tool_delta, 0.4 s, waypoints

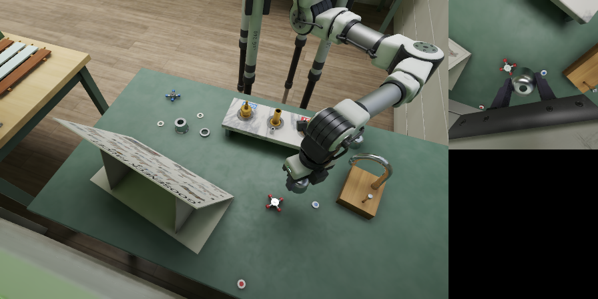R 194 597 282, -1 100 -1, 93 1 38, 47. Base. Camera 719, 0 84 54, 100 0 0

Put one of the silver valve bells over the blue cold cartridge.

R657493450500501500490 B500500500
